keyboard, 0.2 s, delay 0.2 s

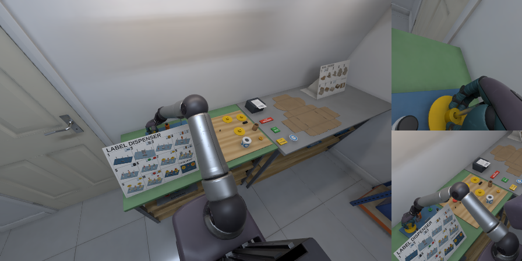R -299 719 611, 0 100 -1, -96 0 27, 18, tips 15 29 124, 24 62 125, 6 63 126, -10 43 56, -22 42 51. Base. Camera 763, 0 75 67, 100 0 0

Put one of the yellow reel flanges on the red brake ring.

> z7 thumb 0 -5 1 index 0 4 1 middle 0 4 0
